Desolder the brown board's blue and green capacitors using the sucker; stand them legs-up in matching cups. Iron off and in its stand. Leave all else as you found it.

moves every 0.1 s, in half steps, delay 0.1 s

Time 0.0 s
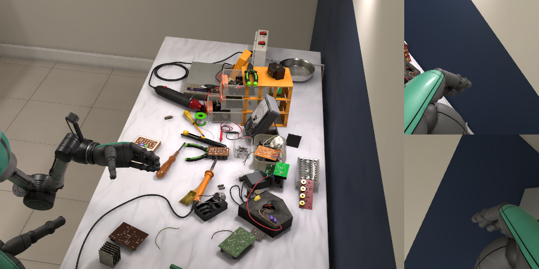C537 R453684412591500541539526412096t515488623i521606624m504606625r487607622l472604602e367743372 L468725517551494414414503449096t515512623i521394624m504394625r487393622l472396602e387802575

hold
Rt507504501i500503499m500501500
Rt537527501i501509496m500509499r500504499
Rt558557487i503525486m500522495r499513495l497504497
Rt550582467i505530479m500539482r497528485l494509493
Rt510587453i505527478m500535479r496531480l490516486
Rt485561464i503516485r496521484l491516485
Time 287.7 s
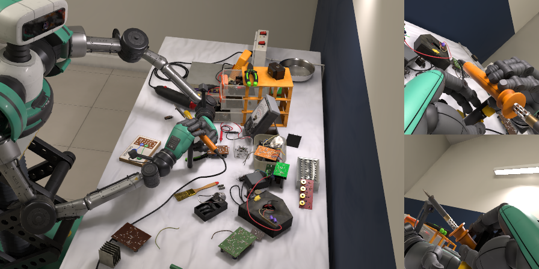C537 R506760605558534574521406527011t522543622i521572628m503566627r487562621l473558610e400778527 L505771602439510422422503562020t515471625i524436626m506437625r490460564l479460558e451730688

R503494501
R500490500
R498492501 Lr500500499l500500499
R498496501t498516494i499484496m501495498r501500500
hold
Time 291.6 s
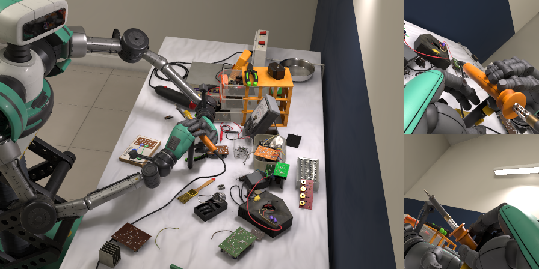C537 R506760605558534574521406527010t522543622i521571627m504565626r488561621l473558610e400778528 L505772601439509422421503562024t515473624i524434625m506433625r490460566l479460560e451730687

L502500495i500504500m500505500
Lt500502500i500499500m500505500
Lm500505500
Lm500505500
L502502499t500496500i500502500m500500499
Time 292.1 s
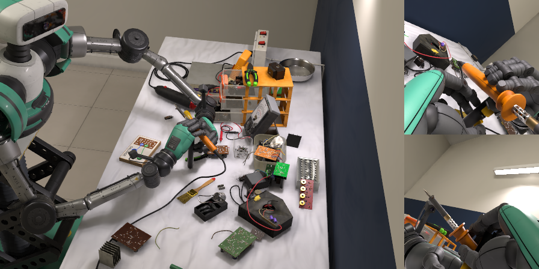C537 R506760605558534574521406527010t522543622i521571627m504565626r488561621l473558610e400778528 L505771601439509422421503562022t515474624i524435625m506439626r490460566l479460560e451730687

Lr500500499l500500499
Lr500500498l500500498
Lm500501500
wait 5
R503502501
R500486500
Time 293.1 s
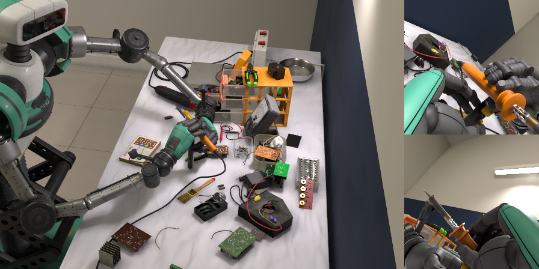C537 R506760605558534574521406527010t522543622i521571627m504565626r488561621l473558610e400778528 L504771601439509422421503562020t515473625i524436626m506438625r490460564l478460558e451730687

R500486500
Rt497515494i500482495m500494498r499500500
Ri500486496
hold
Rt500520492
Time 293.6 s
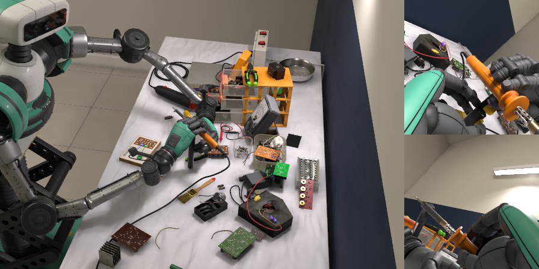C537 R506758605558534574521406527013t520537623i521566626m503563625r487561621l473558610e401778526 L505772601439509422421502562020t515473625i524436626m506438625r490460564l478460558e451730687

hold
R500494500
R499462503
R494428501
R478426477
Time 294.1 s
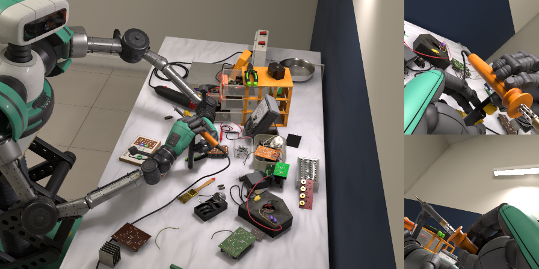C537 R506755605558534574521406527013t520537623i521566626m503563626r487561621l473558610e402777525 L505772601439509422421502562020t515473625i524436626m506438625r490460564l478460558e451730687

R464446453497500499500
R461472441490506498500t501520492m501496499r501499500
R469492446481512498500 L499496498
R486504467472518498500 L500478500
R503506488470520497500 L502458504500498500500
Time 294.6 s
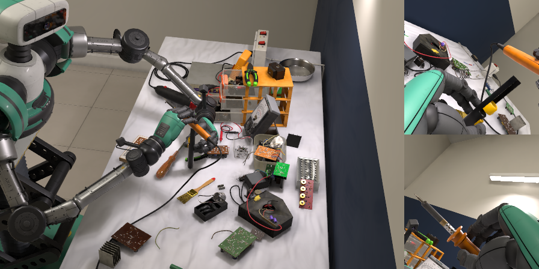C537 R499743594561539569522408533012t521537623i522566627m504563626r488561621l473558610e399766506 L505771601439509422422502562020t515473625i524436626m506438625r490460564l478460558e451730687

R511506499471518499500 L508452512499490503500
R513508500472518498500t501520491i499486496 L514458520496484506500
R517510498471520499500e542386476 L522470527495476509500
R517514503468522498500 L528486531496470511500
R518514505466522499500 L530496534496468511500
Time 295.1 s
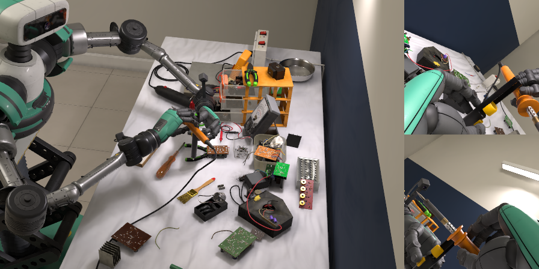C537 R502746592572552545527418551012t522538623i521567627m504563626r488560621l473558610e408737492 L508761604447506415415500553020t515472625i524436626m506438625r490460564l478460558e448725695

R516514506466522499500 L530498534496468511500
R517514507466522499500 L530498534496466511500
R519514507466522499500 L530498534497466512500
R519512507466522499500 L530498534497466512500
R519512507466522499500 L531498532494466512500
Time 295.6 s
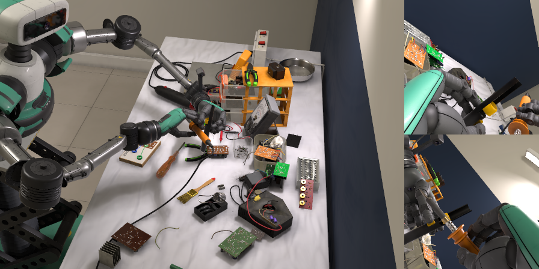C537 R507751592579560512538436566012t522539623i521567627m504563626r488560621l473558610e418720497 L517760613474499403404492526020t515472625i524436626m506438625r490460564l478460558e441726705

R517512507468520498500e540460545 L529498533494466512500
R519514507468520498500 L529496533496466511500
R519512507468522498500 L530496534496466511500
R520516508469522500500 L531500532496466511500
R520516508469522500500 L526512525496472511500
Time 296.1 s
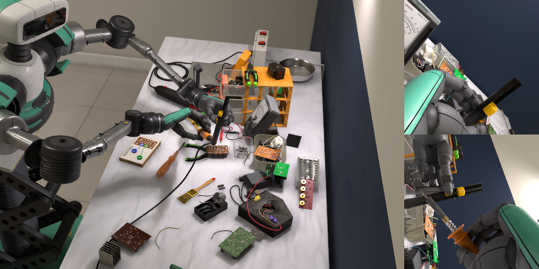C537 R512754592580557479551456574012t523539622i521567627m504563626r488560621l473558610e428711508 L526760621505495400402482496020t515472625i524436626m506438625r490460564l478460558e435730711

R520518510468522498500 L515528517499482507500
R524522517471520499500e536496574 L506526508499492503500e498518496
R527530529475516499500e534506579 L502512504
R525532539484510499500t500519491i499484496r500499500e527516574
R520532541493504499500
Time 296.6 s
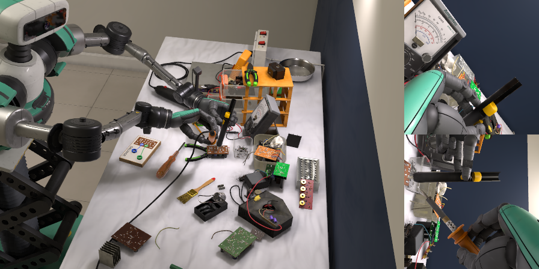C537 R519760595574546451564475573012t523539622i521567627m504563626r488560621l473558610e438710526 L531764625519494402404476483020t515472625i524436626m506438625r490460564l478460558e432736712

R510520531
R502510514500500500500
hold
hold
hold
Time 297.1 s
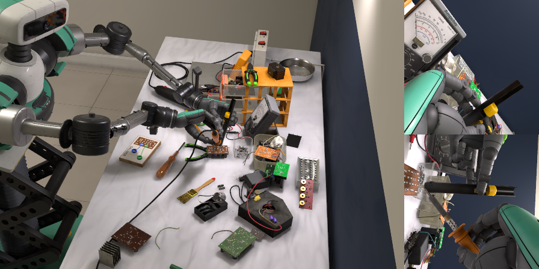C537 R521765601573544448566477572011t523540622i521568627m504563626r488559621l473558610e440714535 L531764625519494402404476483020t515472625i524436626m506438625r490460564l478460558e432736712

hold
L499498498
L496496497
hold
L498496501
hold
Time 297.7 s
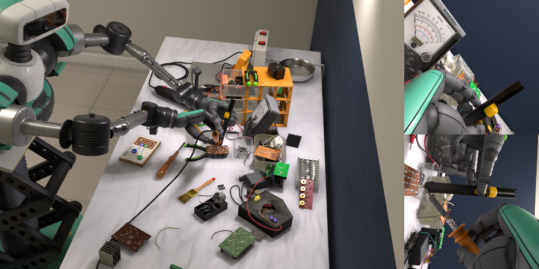C537 R521765601573544448565477572011t523540622i521568627m504563626r488559621l473558610e440714535 L530764625519494402404476483020t514472625i524436626m506438625r490460564l478460558e432736712

L498498501
R500498500498500501500
R501498497487500502500
R500498496479498503500
R501504497479498503500
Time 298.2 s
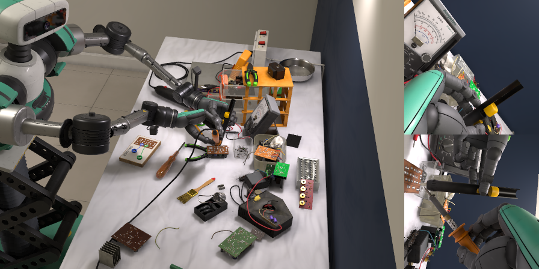C537 R522764600573542446565482573011t524540622i520569627m504563626r488559621l473558610e440714536 L530764625519494402404476483020t514472625i524436626m506438625r490460564l478460558e432736712

R500510500486498502500
R499512503492500502500 L498500496
R500508504 L497504495
R500506504 L497506493
R499504503 L497506493
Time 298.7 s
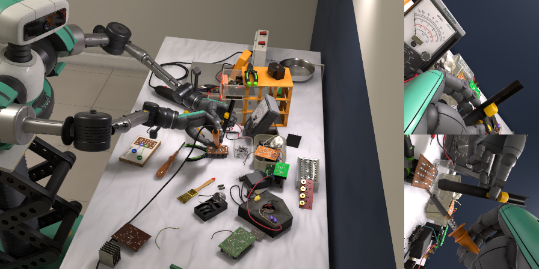C537 R522767600572538442565490575011t524540622i520569627m504563626r488559621l473558610e441714538 L530764624519494402404476483020t514472625i524436626m506438625r490460564l478460558e432736712

R498502501 L495506494
L495504494
Rt498518492i500482495r500499500 L497502495
hold
hold
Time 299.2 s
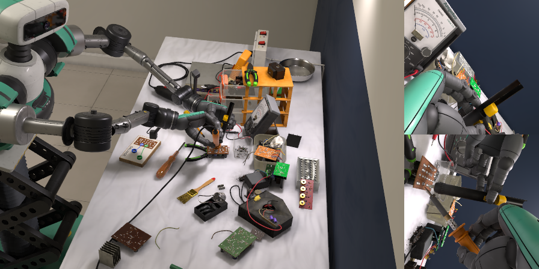C537 R522767601572538443565490575011t524540622i521569627m504563626r488559621l473558610e441714538 L529766623519494402404476483020t514472625i524436626m506438625r490460564l478460558e432738711

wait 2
R498500501
R498502501
hold
Rt497517492r500499500
R500500500
hold
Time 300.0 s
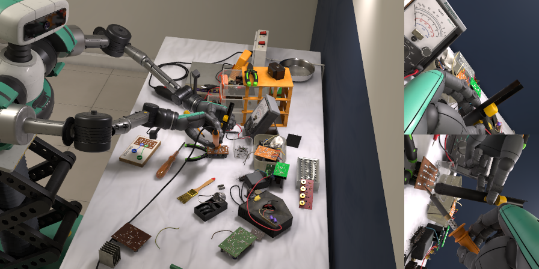C537 R522768601572538443565490575011t523540622i521568627m504563626r488558621l473558610e441714539 L529766623519494402404476483020t514472625i524436626m506438625r490460564l478460558e432738711

R498500501
R498500501 L498500501
hold
L498502501
hold
L498502501
hold
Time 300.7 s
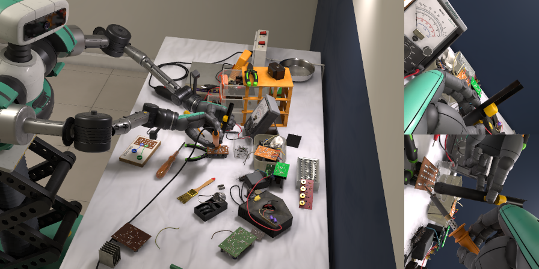C537 R522768601572538443565490575011t523540622i521568627m504563626r488558621l473558610e441715539 L529766623519494402404476483020t514472625i524436626m506438625r490460564l478460558e432738711

hold
L500500500
L500502500
hold
hold
hold
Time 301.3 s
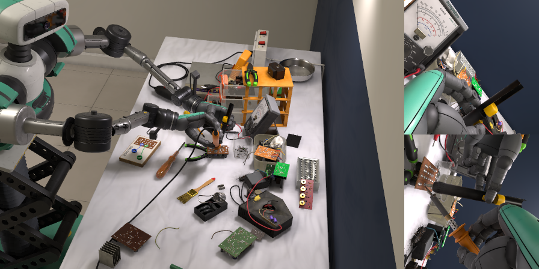C537 R522768601572538443565490575011t523540622i521568627m504563626r488558621l473558610e441715539 L529767623519494402404476483020t514472625i524436626m506438625r490460564l478460558e432738711

hold
hold
hold
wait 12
L500500500t502497499r500500499
L501500502l501500499
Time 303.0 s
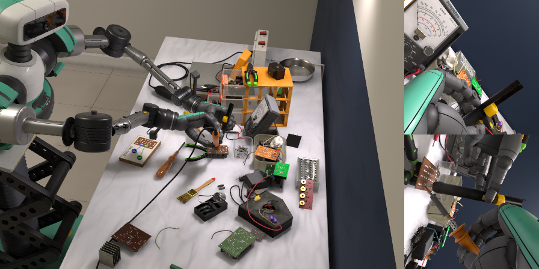C537 R522768601572538443565490575011t523540622i521568627m504563626r488558621l473558610e441715539 L529767623519494402404476483020t514472625i524436626m506438625r490460564l478460558e432738711

Rt496518492r500498500
Lr500499499
L502500499
R500500500
hold
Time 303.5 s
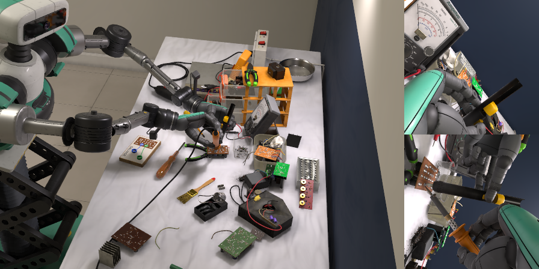C537 R522768601572538443565490575011t523540622i521568627m504563626r488557622l473558610e441715539 L529767623519494402404476483020t516472624i524436626m506438625r490459562l479460557e432738711

hold
R498500501
Lt500497499
hold
L498498501
hold
L500498500
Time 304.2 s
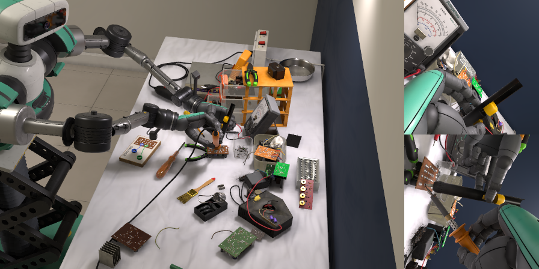C537 R522768601572538443565490575011t523540622i521568627m504563626r488557622l473558610e441715539 L529767623519494402404476483020t515472624i524436626m506438625r490459562l479460557e432738711

L502498499
hold
Rt497518493i500483496r500498499
L501498502
hold
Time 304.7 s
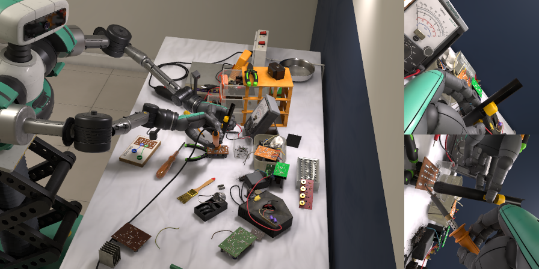C537 R522768601572538443565489575011t523540622i521568627m504563626r488557621l473558610e441715539 L529767623519494402404476483020t515472624i524436626m506438625r490459562l479460557e432738711

hold
L500500500
hold
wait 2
L499500498t499497500
hold
